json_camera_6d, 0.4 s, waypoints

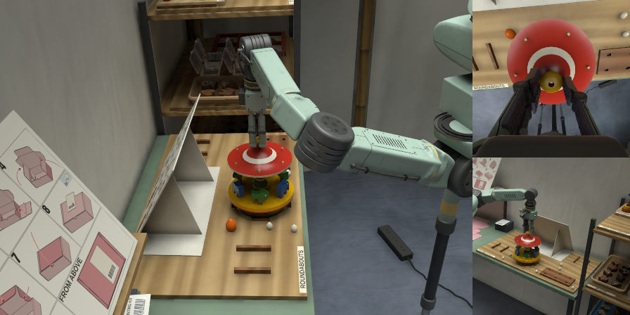R 61 -56 1378, 5 85 52, 17 -52 83, 34. Base. Camera 916, -6 -85 -53
{"arm": {"position": [0.061, -0.056, 1.378], "rotation": [-0.985, -0.042, 0.170, 0.166, -0.525, 0.835], "gripper": 0.034}, "base": [0.000, 0.000, 0.000]}

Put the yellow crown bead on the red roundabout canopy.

{"arm": {"position": [0.061, -0.051, 1.382], "rotation": [-0.985, -0.043, 0.169, 0.166, -0.525, 0.835], "gripper": 0.032}, "base": [0.000, 0.000, 0.000]}
